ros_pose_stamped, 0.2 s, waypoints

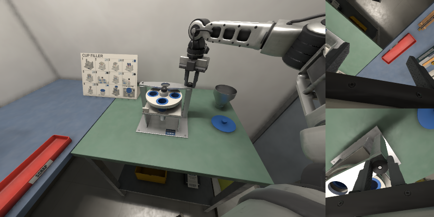R 508 -325 217, 0 0 -100, -79 -62 0, 29. L 288 184 475, 0 0 -100, 0 100 0, 110. Base. Head -22 40. Camera 120 -32 459, 71 -28 -64, -37 -93 0
right_pose: {position: {x: 0.5081, y: -0.3254, z: 0.2171}, orientation: {x: 0.900, y: -0.437, z: 0.003, w: 0.001}}
right_gripper: {position: 0.0286}
left_pose: {position: {x: 0.2884, y: 0.1837, z: 0.4749}, orientation: {x: 0.000, y: -1.000, z: 0.000, w: 0.000}}
left_gripper: {position: 0.1100}
base: {forward: 0.0000, left: 0.0000, turn_left: 0.000}
head: {pan: -0.378, tilt: 0.697}

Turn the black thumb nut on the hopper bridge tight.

right_pose: {position: {x: 0.5052, y: -0.3233, z: 0.2171}, orientation: {x: 0.765, y: -0.644, z: -0.002, w: -0.002}}
right_gripper: {position: 0.0000}
left_pose: {position: {x: 0.2874, y: 0.1842, z: 0.4750}, orientation: {x: 0.000, y: -1.000, z: 0.000, w: 0.000}}
base: {forward: 0.0000, left: 0.0001, turn_left: 0.001}
